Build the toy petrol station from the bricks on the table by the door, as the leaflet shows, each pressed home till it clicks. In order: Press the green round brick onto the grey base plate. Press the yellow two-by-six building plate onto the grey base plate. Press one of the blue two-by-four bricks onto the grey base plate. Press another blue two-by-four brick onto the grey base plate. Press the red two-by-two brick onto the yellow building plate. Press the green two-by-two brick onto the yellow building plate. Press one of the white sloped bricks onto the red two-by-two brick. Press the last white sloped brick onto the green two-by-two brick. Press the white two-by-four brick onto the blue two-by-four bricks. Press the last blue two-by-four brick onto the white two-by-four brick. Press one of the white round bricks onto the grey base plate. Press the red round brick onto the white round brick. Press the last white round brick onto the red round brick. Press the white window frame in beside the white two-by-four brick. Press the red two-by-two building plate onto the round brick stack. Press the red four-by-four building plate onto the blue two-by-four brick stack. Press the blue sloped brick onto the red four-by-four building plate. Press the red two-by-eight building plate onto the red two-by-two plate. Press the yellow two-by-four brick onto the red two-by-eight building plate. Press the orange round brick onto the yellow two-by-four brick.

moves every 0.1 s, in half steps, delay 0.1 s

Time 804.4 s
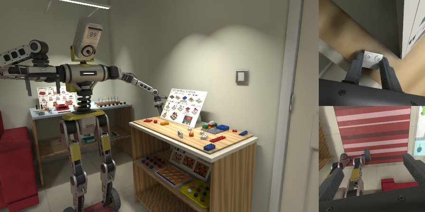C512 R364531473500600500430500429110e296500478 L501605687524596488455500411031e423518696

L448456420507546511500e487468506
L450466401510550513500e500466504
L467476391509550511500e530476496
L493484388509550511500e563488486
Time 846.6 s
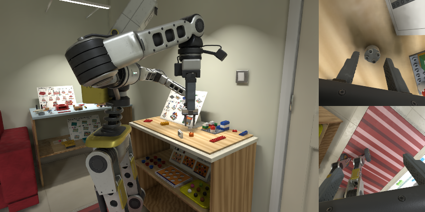C512 R526531388500600500492500400110e470500348 L553604579500600500600500501047e493514599

L502508500
L502518500
L500528500
L500532500
L500524500
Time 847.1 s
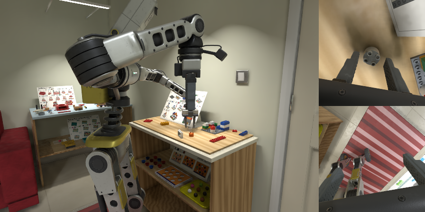C512 R526531388500600500492500400110e470500348 L553608578500600500600500501047e495515598

L500514500
hold
hold
L500500500498500500460
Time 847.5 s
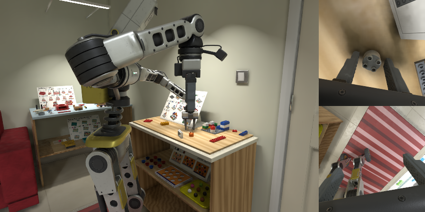C512 R526531388500600500492500400110e470500348 L553611579500600500600500501047e496516597

L500500500498500500460
L500500502500500500469
hold
L500496500
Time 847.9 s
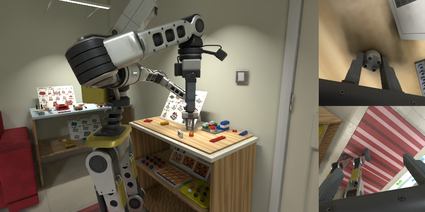C512 R526531388500600500492500400110e470500348 L553611579500600500600500501030e496516597

L502480498500504500500
L504460498500510500500
L513436494500520500500
L527422491500528500500
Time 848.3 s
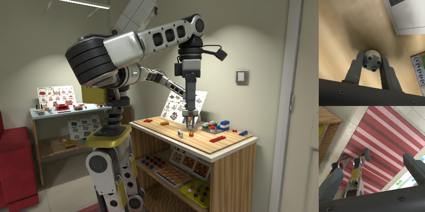C512 R526531388500600500492500400110e470500348 L554603578500600500600500493030e494514598

L552422482500536500500e529476488
L573434473500540500500e553482473
L591452467500540500500
L598472462500538502500
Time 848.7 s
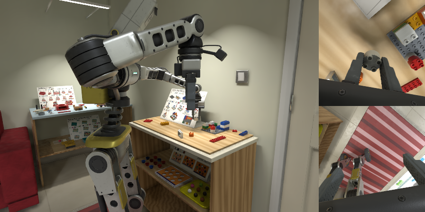C512 R526531388500600500492500400110e470500348 L569589573500600500594500466030e503510593

L604488461500538500500
L600502464500538498500
L575522473502532498500
L544540483502524498500
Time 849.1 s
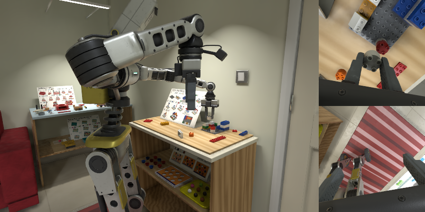C512 R526531388500600500492500400110e470500348 L588589565499600500582500443030e520514577

L521538493500512498500
L506526499500504498500
L500512502
hold
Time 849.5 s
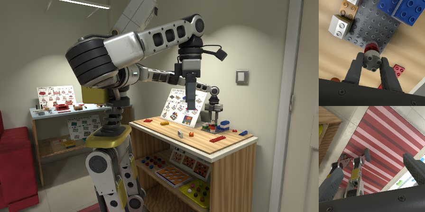C512 R526531388500600500492500400110e470500348 L591595564500600500578500438030e523518574

hold
hold
L500514500500500502500
L500526500
L500524498
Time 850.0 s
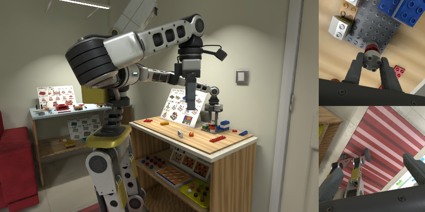C512 R526531388500600500492500400110e470500348 L591596564499600500578500438030e523519572

L500514500
L500506500
L500506500
L500514500
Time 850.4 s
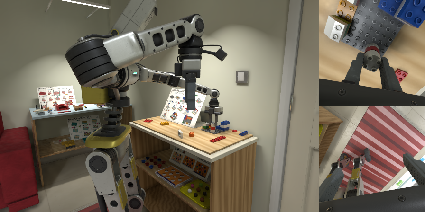C512 R526531388500600500492500400110e470500348 L591599564500600500578500438030e524520571

L500522500
L500522500
hold
hold
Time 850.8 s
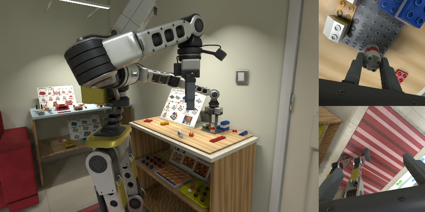C512 R525531387500600500492500400110e470500348 L591600564500600500579500438030e524521571

L500510500e500496500
L500502500500500502510
L500500500
hold
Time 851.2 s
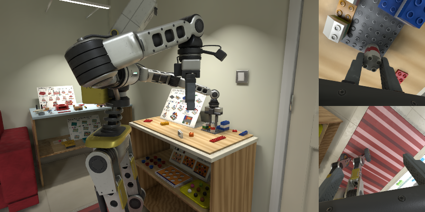C512 R526531388500600500492500400110e470501348 L591600564499600500579501438041e524520571

hold
L500496500
L500480500
L496462498500502500500
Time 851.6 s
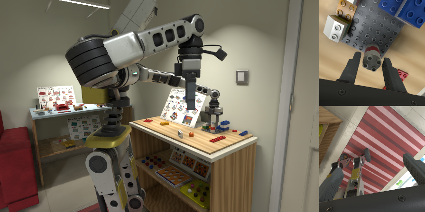C512 R526531388500600500492500400110e470500348 L591598564499600500578501438040e524519571

L475446493500510500500
L448444484500520500500
L421456477500528500500
L404474469500532500538e437470566
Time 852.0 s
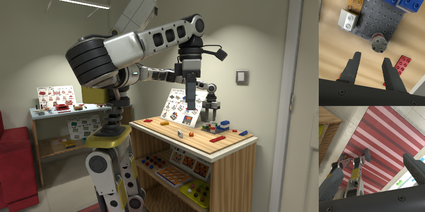C512 R526531388500600500492500400110e470500348 L581588561499600500570501428040e516512583

L395486466500532500500e436478558
L391492465498532500500e437488550
L389498465498532502500e439492544
L391500465498532502500
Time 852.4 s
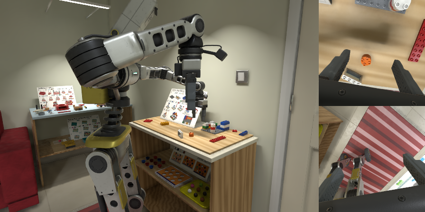C512 R526531388500600500492500400110e470500348 L559585554500600500551500414078e502509594

L393504464500532502500
L395510466500530502500
L412520474498526502500
L437528481498520500500
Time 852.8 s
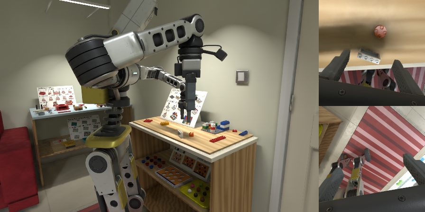C512 R526531388500600500492500400110e470500348 L537587548500600500531500405078e493510599

L467528490500512500500
L489522495
L500512500500502502500
hold
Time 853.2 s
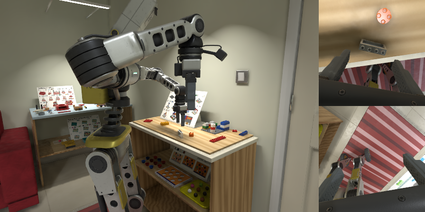C512 R526531388500600500492500400110e470500348 L533592546500600500526500403078e492511600

hold
hold
L500518498
L502536496500502500500
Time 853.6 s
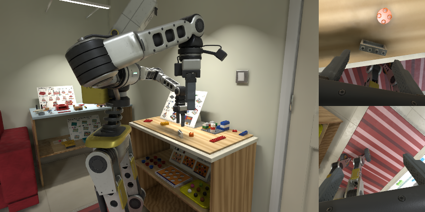C512 R526531388500600500492500400110e470500348 L533593546500600500525500403078e493511599

L500544496500504500500
L502544498
L500540500
L500536500e515504492
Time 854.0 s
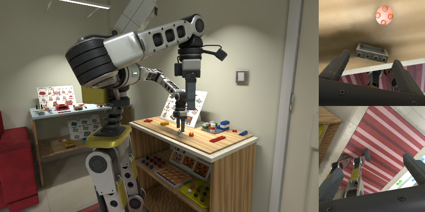C512 R526531388500600500492500400110e470500348 L533602546500600500524500403078e496514598

L500534500
L502532500
L498524500
L500514500
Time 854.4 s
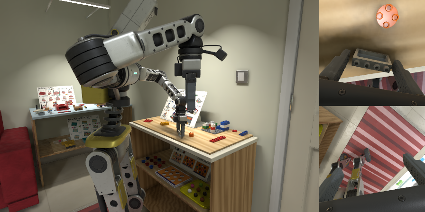C512 R526531388500600500492500400110e470500348 L533609546500600500524500403078e499516596

hold
hold
hold
L500500500500500500460
L500500500500500500460
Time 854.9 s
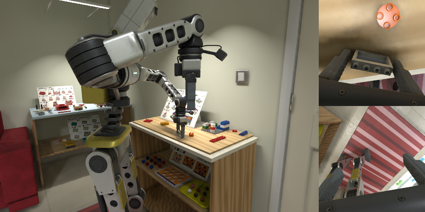C512 R526531388500600500492500400110e470500348 L533610546500600500524500403078e499516596

L500500500500500500460
L500500500500500498490
L500488500500502500490
L498466502500504500490
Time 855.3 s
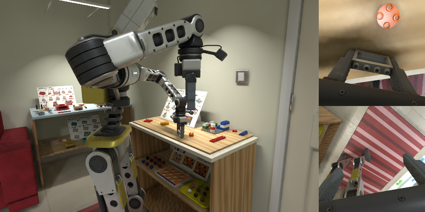C512 R526531388500600500492500400110e470500348 L533609546500600500523500403063e498516596

L496446517500510500500
L487434544500516500500
L480440571500518500500
L474460588500520500500
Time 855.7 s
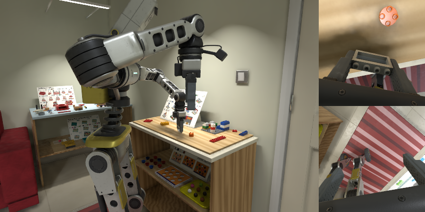C512 R526531388500600500492500400110e470500348 L532598552500600500515500401063e486511602

L474482586500518502500
L480494569500514502500
L489500544500508500500
L496500519
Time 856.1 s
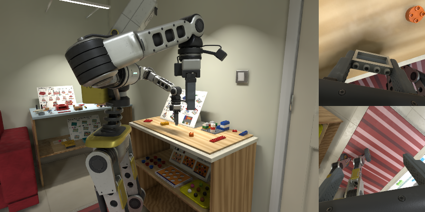C512 R526531388500600500492500400110e470500348 L527594567500600500504500400063e474509605

hold
hold
B501500499
B507500490
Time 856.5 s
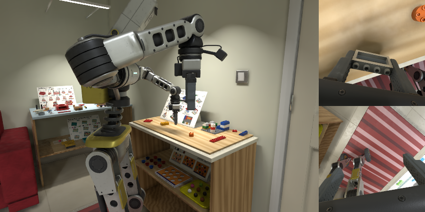C512 R526531388500600500492500400110e470500348 L527594569500600500503500400063e472509605

B518500474
R502502498 B531499457
L506502497500502502500 B540498444
B545497437
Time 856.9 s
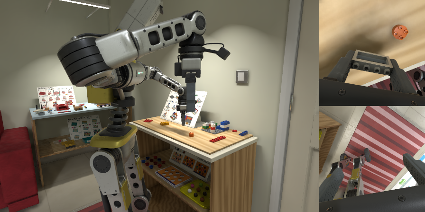C512 R526531378500600500481500402110e467500345 L548594558500600499491499400063e498509600

R500500498 B545497436
B541498441
B533499453
B521499469
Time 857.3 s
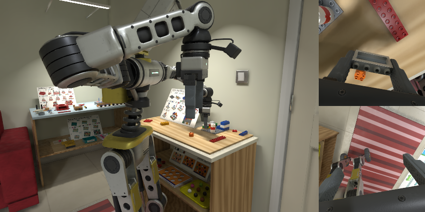C512 R525531362500600500464500407110e461500340 L578594536499600500474500404063e536509586

B509499487
R498498502 L494498503
hold
L500500502
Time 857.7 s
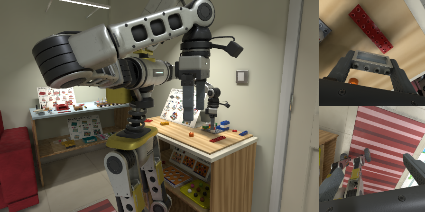C512 R525531360500600500462500407110e460500339 L581594533500600500471500404063e540509584

hold
hold
hold
L505484509500506500500
